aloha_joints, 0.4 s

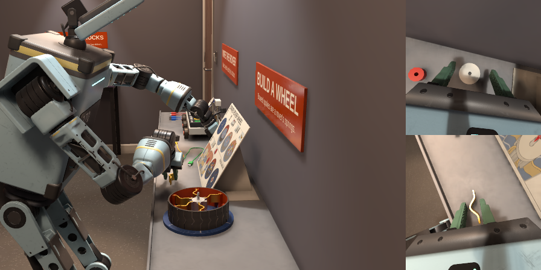R joints 55 1 -69 94 -140 74 -7, 360 162 22, 6 51 -86, 99 -15 -1, 30. L joints 94 66 -104 77 -111 27 34, 593 526 47, 61 4 -79, 9 -100 2, 78. Torso joints 467. Camera 496 -1443 630, -1 96 -27, 100 1 0
[1.634, 1.154, -1.811, 1.349, -1.942, 0.468, 0.585, 0.71, 0.962, 0.021, -1.197, 1.645, -2.444, 1.299, -0.121, 0.27, 0.467]

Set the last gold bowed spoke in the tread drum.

[1.634, 1.154, -1.811, 1.349, -1.942, 0.468, 0.585, 0.71, 0.961, 0.022, -1.198, 1.643, -2.445, 1.295, -0.122, 0.00, 0.467]
